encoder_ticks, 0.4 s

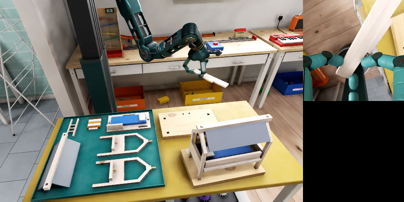R joints 44 22 106 47 -111 122, 428 -225 139, 6 2 -100, -79 -61 -6, 36, tips 0 -29 136, 21 12 136, -22 13 136. Torso joints 748. Base. Camera 140 -1041 619, 5 79 -61, 100 -9 -4
2553,2301,3254,2579,784,3438,36,0,-29,136,21,12,136,-22,13,136,748,0,0,2048

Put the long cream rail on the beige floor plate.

2567,2311,3212,2551,820,3430,21,0,-22,132,21,8,135,-21,9,134,748,0,0,2048
